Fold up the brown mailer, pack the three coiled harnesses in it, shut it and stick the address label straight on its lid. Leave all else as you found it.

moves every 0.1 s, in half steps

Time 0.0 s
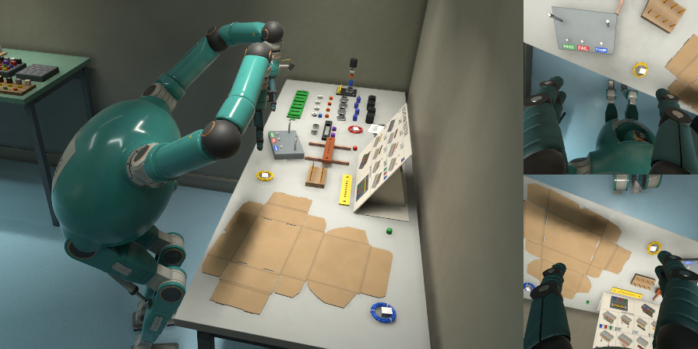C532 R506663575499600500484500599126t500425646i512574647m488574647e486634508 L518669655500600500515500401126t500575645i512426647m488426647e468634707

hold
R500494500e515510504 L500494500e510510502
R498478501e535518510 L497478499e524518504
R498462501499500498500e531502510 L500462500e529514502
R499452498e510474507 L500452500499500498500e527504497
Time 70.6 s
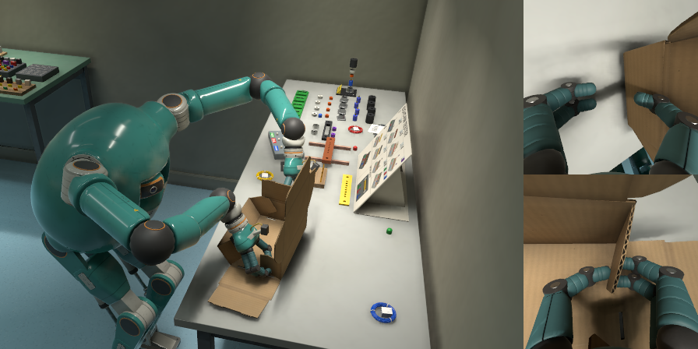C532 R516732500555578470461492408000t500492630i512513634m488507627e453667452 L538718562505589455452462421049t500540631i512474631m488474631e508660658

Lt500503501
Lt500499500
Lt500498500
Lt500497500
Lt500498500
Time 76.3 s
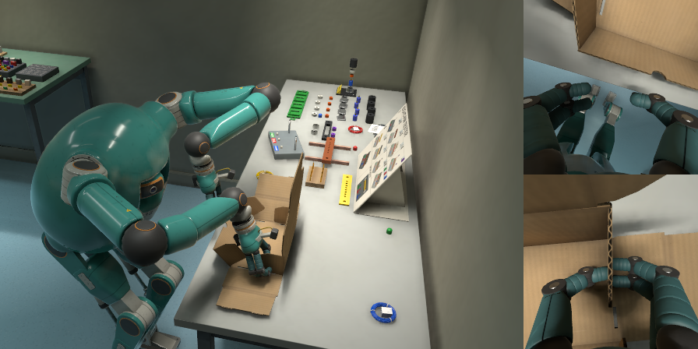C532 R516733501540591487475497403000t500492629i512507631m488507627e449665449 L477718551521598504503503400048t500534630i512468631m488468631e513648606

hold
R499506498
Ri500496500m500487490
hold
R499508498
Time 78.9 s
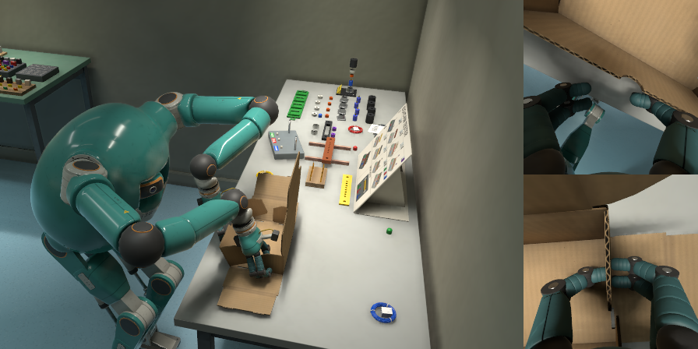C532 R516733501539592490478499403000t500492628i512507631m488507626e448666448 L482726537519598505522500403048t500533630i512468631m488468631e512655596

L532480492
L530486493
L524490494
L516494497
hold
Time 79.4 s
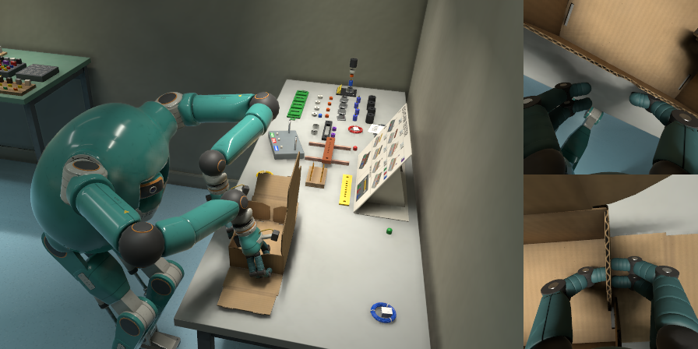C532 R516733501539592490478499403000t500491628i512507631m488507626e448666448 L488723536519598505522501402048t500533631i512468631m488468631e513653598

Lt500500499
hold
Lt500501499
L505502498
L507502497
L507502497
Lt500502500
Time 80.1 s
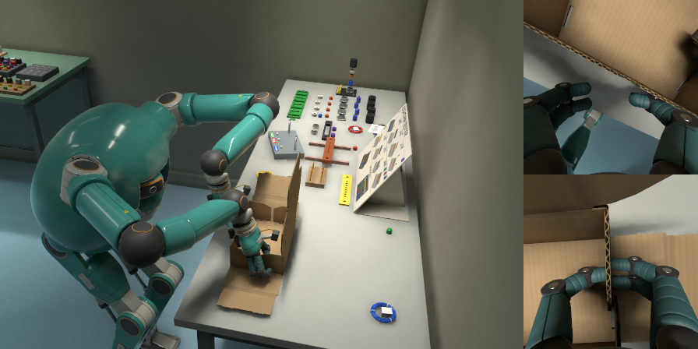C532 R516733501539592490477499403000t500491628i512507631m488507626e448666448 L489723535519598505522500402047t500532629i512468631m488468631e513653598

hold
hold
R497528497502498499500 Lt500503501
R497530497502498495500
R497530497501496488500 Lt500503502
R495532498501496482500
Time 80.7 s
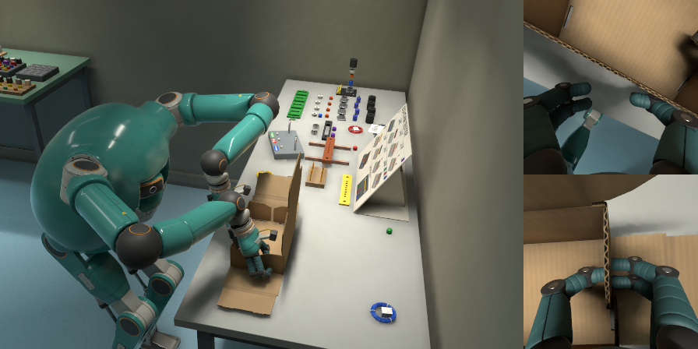C532 R516733501544589491479501402000t500491628i512507631m488507625e447666447 L489723535519598505522500403048t500533630i512468631m488468631e513653598

R495532498500496480500
R495532498497498479500
R496532500497500479500 Lt500502501
R496532500497500484500
R496534500500498489500
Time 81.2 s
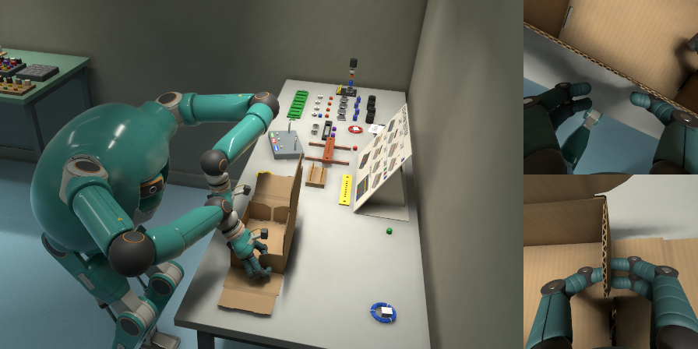C532 R516733501558581490480502402000t500491628i512506631m488507624e444669445 L489723535519598505522500403049t500534631i512468631m488468631e513653598

Lt500501501
R497534497499500492500
hold
hold
hold
L495500509t500496499i500505500m500505500
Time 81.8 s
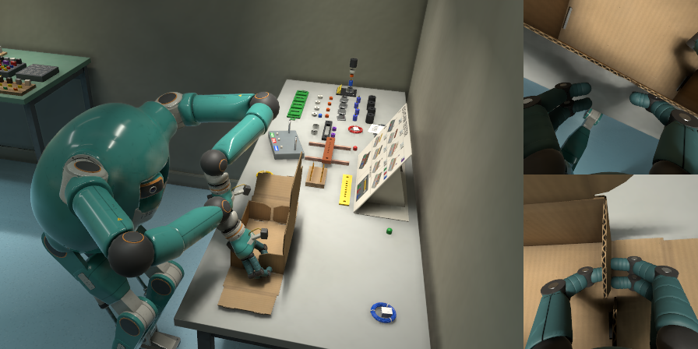C532 R516733501559581491481503402000t500491628i512506631m488507624e443669444 L489722535519598504522500403048t500534632i512468631m488468631e513653598

L488498521t500496498
L482492537497504503500i500505500
L485486553493508503500i500503500m500503500
L501478570485514507500t500497499i500501499m500501499e514486603
L519472579479522512500t500495499i500502499m500503499e510490647
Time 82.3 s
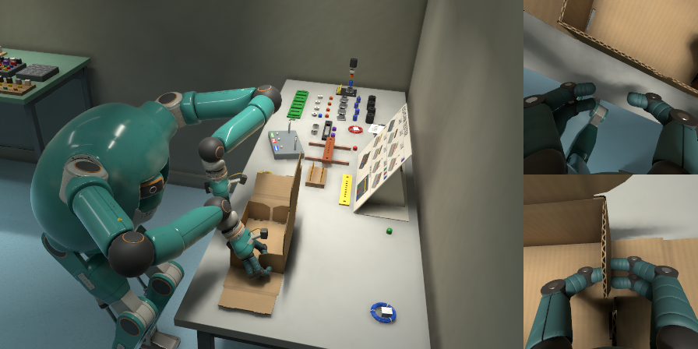C532 R516733501559581491481503402000t500491628i512506631m488507624e443669444 L486719547517599497517494402039t500529630i512473631m488473631e515651612

L527470584477526513500t500499500i500501500m500501500
L529472588477526513500t500498499i500503499m500503499
L529478592480524514500t500501500i500500501m500499500
L533484597485524516500m500499500
L533494601489522514500
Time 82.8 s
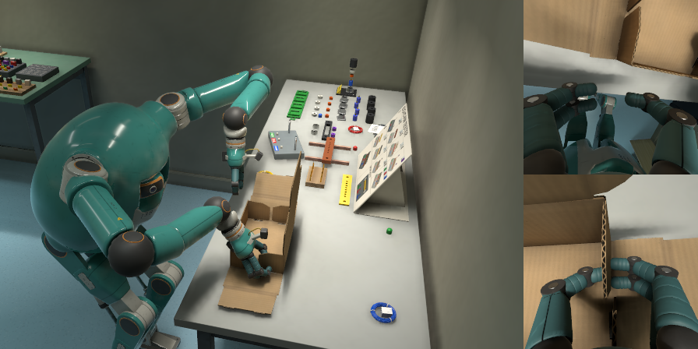C532 R516733502559581491481503402000t500491628i512506631m488507624e443669444 L492712569503597476497476403035t500527629i512475630m488475630e506652659

L531504602492518510500i500499500
L531512602492516506500
L530512600492514501500
L524510586495512498500
L518508564497510497500
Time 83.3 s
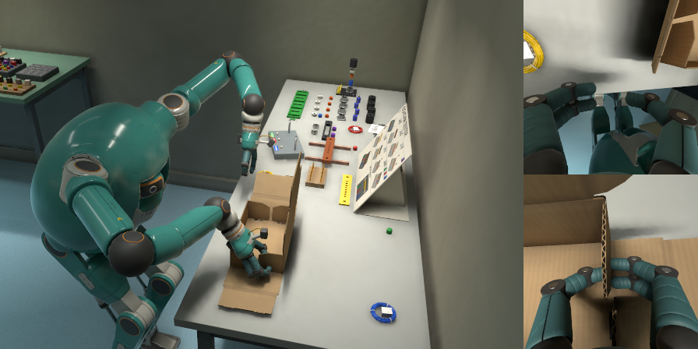C532 R516733502559581491481503402000t500491628i512506631m488507624e443669444 L500714598493594467483466407036t500528629i512474631m488474630e480650687

L511506534
hold
L504502500500500500500
hold
hold
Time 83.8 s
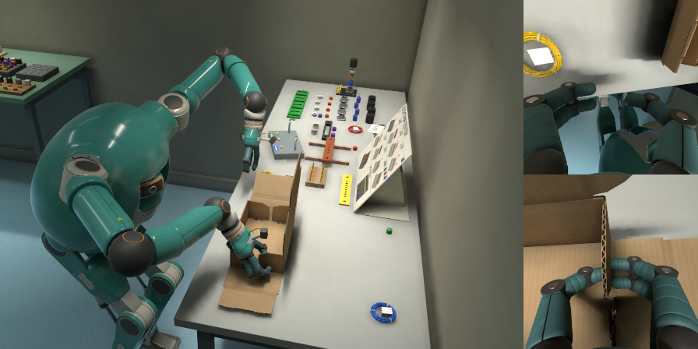C532 R516733502559581491481503402000t500491628i512506631m488507624e443669444 L501714602493594466481465408036t500528629i512474631m488474630e475649690

hold
hold
L503502497
hold
hold
L504500498
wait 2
L522508495498500501500
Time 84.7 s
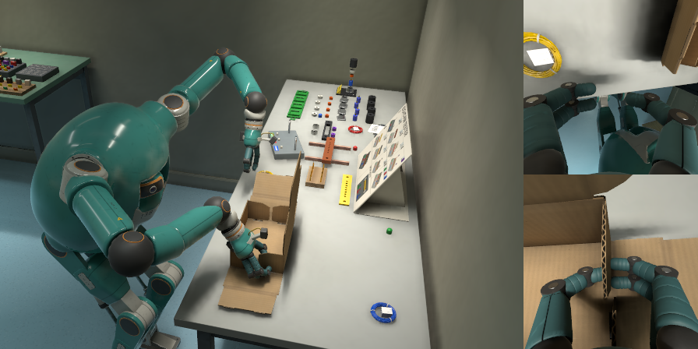C532 R516733502559581491481503402000t500491628i512506631m488507624e443669444 L501714602493594466481465408036t500528629i512474631m488474630e476649690

L544512491495500502500
R498534495 L564518486490498502500
L577520485488498503500
L580522483488498503500
L577520480487498501500
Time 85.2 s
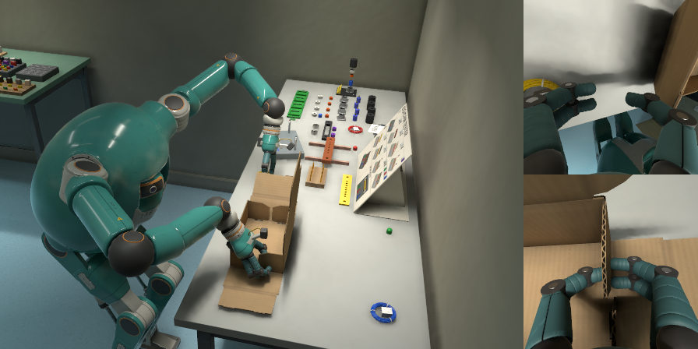C532 R516733502559581491481503402000t500491628i512506631m488507624e443669444 L518719599491590458483457411036t500528629i512474631m488474630e484653685

L554512469483498501500e527508481
L529500454477500504500e523508483
L507488442477500504500e518510487
R498532495 L494486439480500505500e517508488
L492480438486500502500
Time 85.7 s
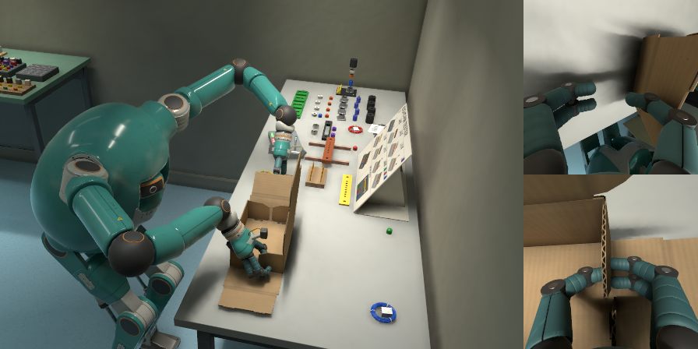C532 R516733502559581491481503402000t500491628i512506631m488507624e443669444 L524718586488581442485441421036t500528629i512474631m488474630e490656681

L492478438
L491484436498500501500
L490492434498500501500t500499500
L490502434t500499501
L490506439
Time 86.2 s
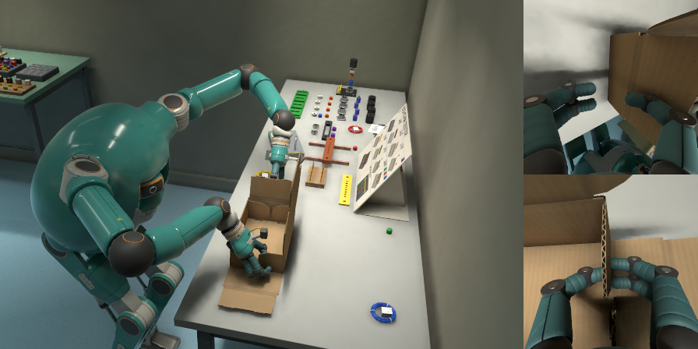C532 R516733502559581491481503402000t500491628i512506631m488507624e443669444 L521714569488579439485438423036t500527629i512474631m488474630e499658673

L491502447
L494500459
L496498467t500501500
L498500472t500502500
L499500483t500503500
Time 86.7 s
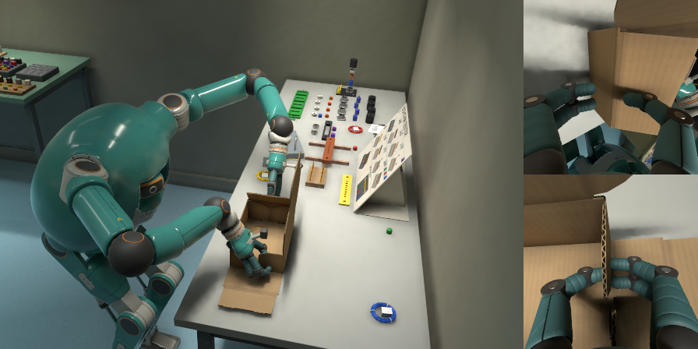C532 R516733502559581491481503402000t500491628i512506631m488507624e443669444 L519714559488579439485438423033t500524628i512474631m488474630e504659666

L501502493
Lt500505502
Lt500505503
L502506495t500505503
L500510489500500496500t500505503e502492495
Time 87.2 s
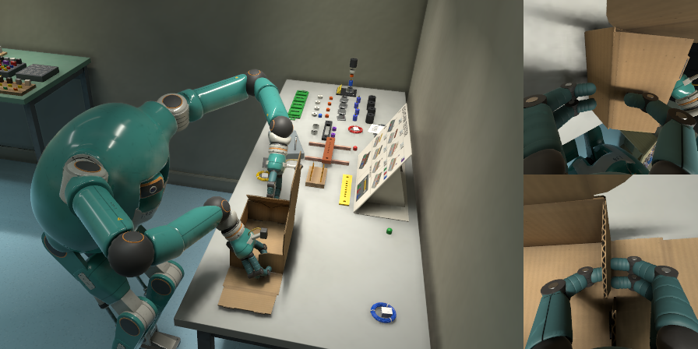C532 R516733502559581491481503402000t500491628i512506631m488507624e443669444 L519714558488578439485438423035t500526628i512474631m488474630e505660665

L499516483500500491500t500505503e507494486
L496518477507498486500t500505503
L495520478513498481500
L497518484519498478500t500504503
L500516491525496478500
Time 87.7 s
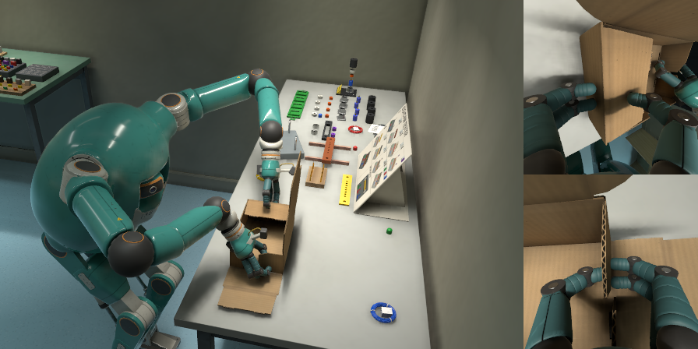C532 R516733501559581491481503402000t500491628i512506631m488507624e443669444 L518717554500584445478446419039t500530630i512474631m488474630e507657660

L500514496529494476500t500501501
L502514495529494476500t500499501
L502516495527492477500t500498500
L505518496525490478500
L506520495524490476500t500497499e517488435
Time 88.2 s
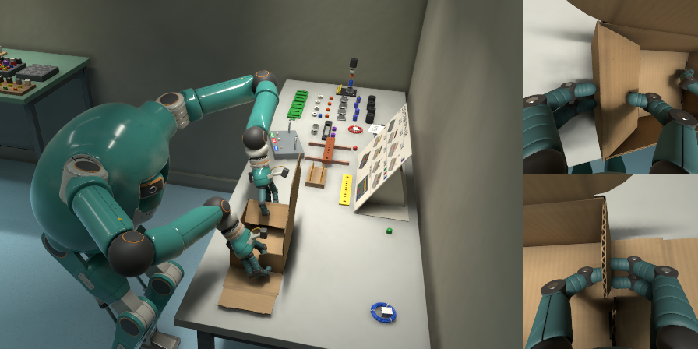C532 R516733501559581491481503402000t500491628i512506631m488507624e443669444 L518721554525592470475476406039t500530631i512474631m488474630e512653646

L513524494523490474500
L518524496520490471500t500497499
L523524496517490470500t500497500
L524522496515490469500t500497500
L524518496512490468500
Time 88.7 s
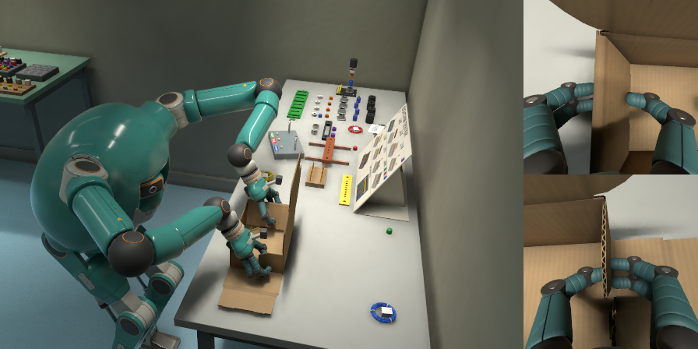C532 R516733501559581491481503402000t500491628i512506631m488507624e443669444 L524726553551585487480497402036t500527630i512474631m488474630e516653630

L522512495507492473500
L518510496506494480500
L510508498504496489500t500498499
hold
Lt500499499
L503502501500500500500m500501500
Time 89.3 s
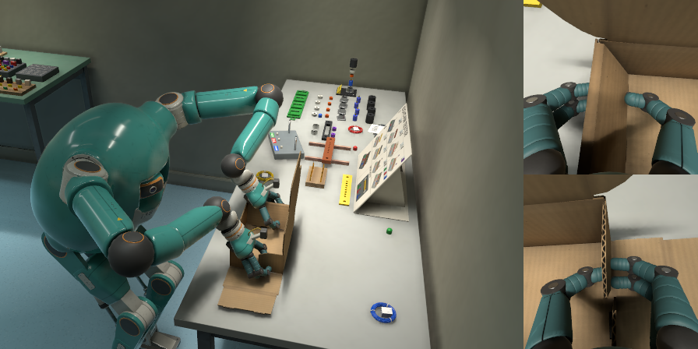C532 R516733501559581491481503402000t500491628i512506631m488507624e443669444 L526727552562578493484503401036t500527630i512474631m488473630e517655622

hold
hold
Lt500499500i500504500m500504500
L503504501t500500499i500505500m500505500
L503504503t500501500i500505500m500500501
L503504503t500497499i500501499m500501499
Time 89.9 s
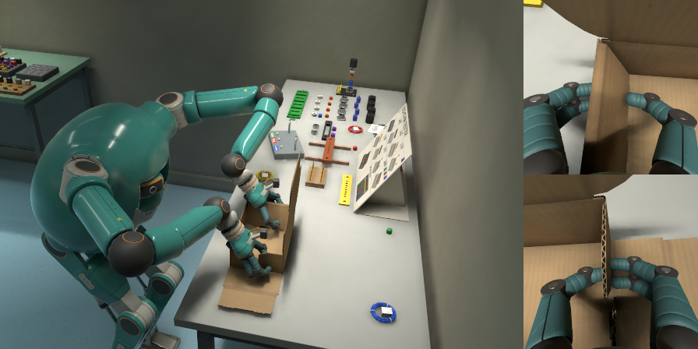C532 R516733502559581491481503402000t500491628i512506631m488507624e443669444 L527727553562578493484503401034t500528629i512477631m488476631e517656622

L503506503t500490497i500504498m500505498
L503506503t500485494i500508496m500510496
L503504503t500486494i500509496m500510496
L503502503t500489495i500510496m500510496
L503500501498502501500t500490497m500509497
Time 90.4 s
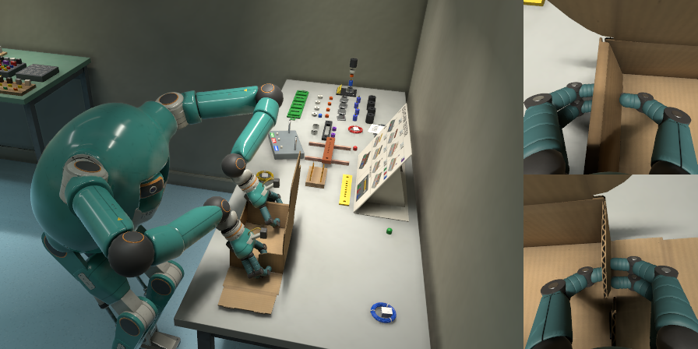C532 R516733502559581491481503402000t500491628i512506631m488507624e443669444 L527728554562578492484503401022t500520627i512481629m488481629e517656624

L503500501496504502500i500509497m500509497
L502500499494506501500t500491497i500509498m500510497
L502498499492508501500t500491497i500509498m500510497
L502498499490508502500t500491496i500510497e497496528
L502500499490508502500t500491495i500509497m500510496
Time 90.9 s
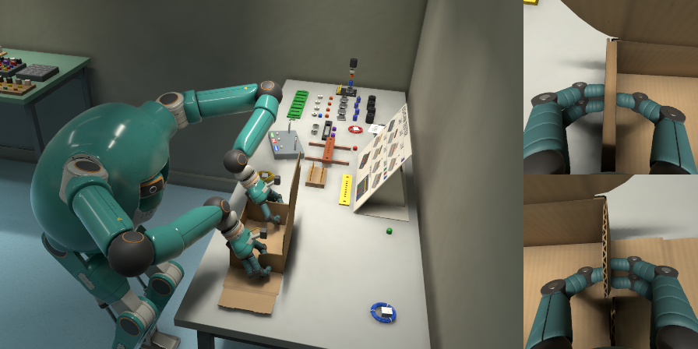C532 R516733502559581491481503402000t500491628i512506631m488507624e443669444 L527727555561578484479496402009t500513627i512487628m488486628e516656630

L502500499492508501500t500491495i500509497m500510496
L502500499494506501500i500509497m500510496
Lt500491496i500508498m500509497
Lt500494498i500506499m500507498
Lt500493496i500507498m500508497
